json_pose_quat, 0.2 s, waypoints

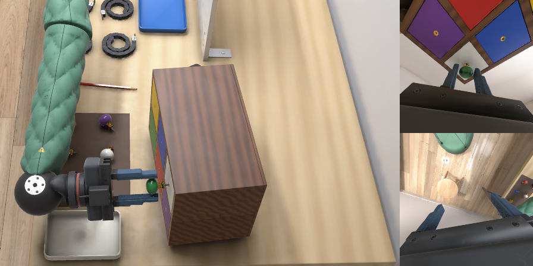R 541 48 400, 0 0 -100, 0 100 0, 110. L 985 463 165, 55 84 7, -53 28 80, 36. Camera 1497 42 1222, -42 43 -80, 61 79 10
{"right": {"position": [0.541, 0.048, 0.400], "rotation": [0.001, 0.000, -1.000, 0.001], "gripper": 0.110}, "left": {"position": [0.985, 0.463, 0.165], "rotation": [0.417, -0.020, 0.682, 0.600], "gripper": 0.036}}

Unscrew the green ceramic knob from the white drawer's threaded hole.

{"right": {"position": [0.541, 0.047, 0.400], "rotation": [0.000, 0.000, -1.000, 0.001]}, "left": {"position": [0.984, 0.462, 0.165], "rotation": [0.203, 0.255, 0.664, 0.673]}}
